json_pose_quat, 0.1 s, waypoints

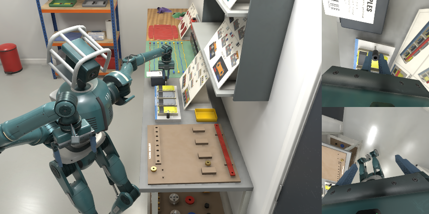R 348 -306 402, 0 0 -100, -30 -95 0, 110. L -45 781 108, 0 0 -100, 79 61 0, 19. Base. Camera 998 -727 1094, -48 67 -56, 81 59 1
{"right": {"position": [0.348, -0.306, 0.402], "rotation": [0.001, -0.989, 0.150, -0.001], "gripper": 0.110}, "left": {"position": [-0.045, 0.781, 0.108], "rotation": [0.002, -0.442, -0.897, 0.001], "gripper": 0.019}, "base": [0.000, 0.000, 0.000]}

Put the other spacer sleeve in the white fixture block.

{"right": {"position": [0.349, -0.305, 0.402], "rotation": [0.001, -0.989, 0.148, -0.002]}, "left": {"position": [-0.045, 0.781, 0.073], "rotation": [0.001, -0.446, -0.895, 0.001], "gripper": 0.000}, "base": [0.001, 0.000, 0.000]}
